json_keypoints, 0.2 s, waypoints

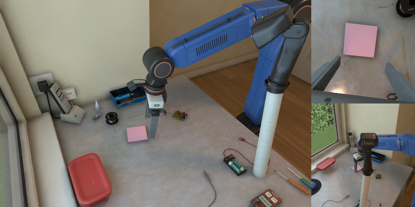R 368 456 787, 4 10 -99, 94 -35 0, 104. Camera -206 752 1418, 68 -38 -63, -48 -88 1
{"arm": {"points": [362.9, 444.3, 906.4, 309.7, 477.4, 786.8, 425.8, 434.5, 787.3]}}

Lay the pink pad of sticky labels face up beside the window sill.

{"arm": {"points": [366.4, 478.4, 899.6, 311.9, 509.5, 780.0, 429.2, 470.1, 780.3]}}
